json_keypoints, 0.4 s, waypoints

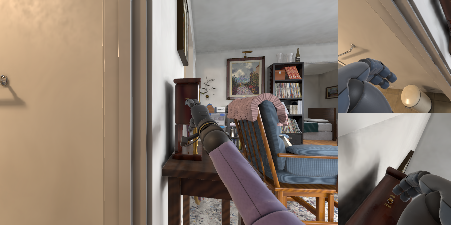R 710 -444 189, 90 -40 -17, 16 -8 98, 83, tips 17 -11 104, 26 92 107, 7 92 107. L 410 -54 431, 0 0 -100, -100 0 0, 83, tips 17 11 104, 26 -92 107, 7 -92 107. Camera 255 -50 210, 84 -55 -1, -55 -84 0
{"right": {"points": [601.7, -396.7, 210.0, 701.8, -440.4, 138.7, 717.9, -448.2, 239.7], "thumb": [16.7, -10.9, 104.2], "index": [26.3, 91.8, 106.5], "middle": [7.2, 91.8, 106.5]}, "left": {"points": [410.1, -53.9, 550.8, 358.5, -53.7, 430.9, 461.1, -53.7, 430.6], "thumb": [16.8, 10.8, 104.2], "index": [26.3, -91.8, 106.6], "middle": [7.2, -91.8, 106.6]}}

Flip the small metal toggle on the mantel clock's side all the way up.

{"right": {"points": [618.0, -403.8, 199.0, 718.2, -447.5, 127.6, 734.2, -455.4, 228.7], "thumb": [16.7, -10.8, 104.2], "index": [26.3, 91.7, 106.6], "middle": [7.2, 91.7, 106.6]}, "left": {"points": [410.0, -53.9, 550.7, 358.5, -53.7, 430.8, 461.1, -53.7, 430.7]}}
